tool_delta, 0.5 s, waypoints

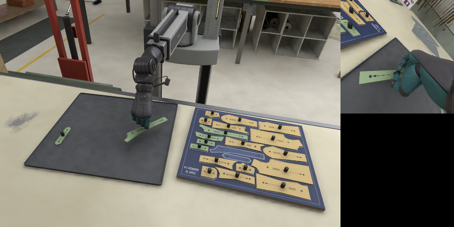R -68 629 706, 0 100 2, -3 2 -100, 0, tips 18 36 104, 19 59 104, 7 33 73, -8 29 67, -17 31 59. Base. Camera 685, 2 62 78, 100 -4 0

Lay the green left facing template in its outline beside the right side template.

R693552498500501553500t500503498i501495497m500500500r500500499l501500501 B500500500
